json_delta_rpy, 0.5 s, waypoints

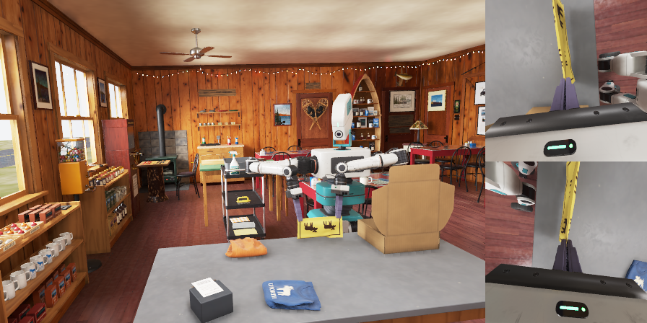R 331 -350 138, 16 14 -98, 99 0 16, 2. L 330 -139 138, 16 -14 -98, -99 0 -16, 2. Base. Camera 1912 -830 672, -98 12 -13, 12 99 -4

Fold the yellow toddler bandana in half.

{"right": {"position": {"x": 33.1, "y": -0.5, "z": -22.5}, "rotation": {"roll": 0.1, "pitch": 4.2, "yaw": 0.1}, "grip": 0.04}, "left": {"position": {"x": 34.4, "y": -0.4, "z": -23.0}, "rotation": {"roll": 0.1, "pitch": 3.9, "yaw": 0.0}, "grip": 0.00}}
